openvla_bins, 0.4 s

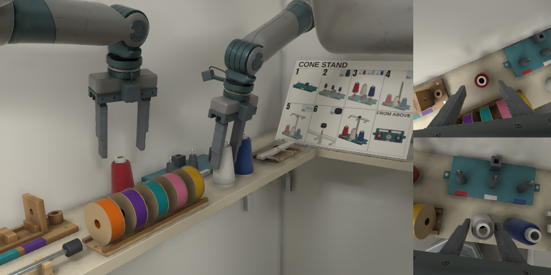R 42 55 998, -16 90 40, 65 -21 73, 56. L -182 21 871, -11 89 45, 82 -17 55, 76. Base. Camera 365, -4 -97 -25

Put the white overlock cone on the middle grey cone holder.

127 116 126 128 128 127 77 128 128 128 128 128 128 151 128 128 128
